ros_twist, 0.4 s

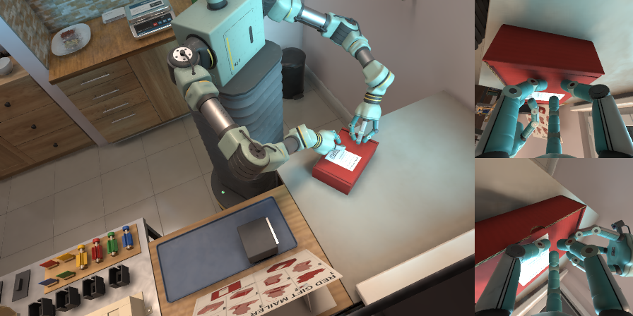R 488 38 875, 37 63 -68, 45 52 73, 12, tips 0 -15 147, 12 7 147, -12 7 146. L 544 106 874, 10 -55 -83, 79 56 -27, 26, tips 0 21 146, 18 -11 147, -18 -10 146. Base. Camera 672 -642 1802, -44 37 -82, 79 59 -16

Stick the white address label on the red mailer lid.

right_twist: {linear: {x: -0.002, y: 0.000, z: 0.000}, angular: {x: 0.00, y: 0.00, z: 0.00}}
right_gripper: {position: 0.018}
right_thumb: {thumb_x: 0.000, thumb_y: 0.000, thumb_z: 0.000}
right_index: {index_x: 0.000, index_y: 0.000, index_z: 0.000}
right_middle: {middle_x: 0.000, middle_y: 0.000, middle_z: 0.000}
left_twist: {linear: {x: 0.000, y: 0.000, z: 0.000}, angular: {x: 0.00, y: 0.00, z: 0.00}}
left_gripper: {position: 0.032}
left_thumb: {thumb_x: 0.000, thumb_y: 0.000, thumb_z: 0.000}
left_index: {index_x: 0.000, index_y: 0.000, index_z: 0.000}
left_middle: {middle_x: 0.000, middle_y: 0.000, middle_z: 0.000}
cmd_vel: {linear: {x: 0.000, y: 0.000}, angular: {z: 0.000}}
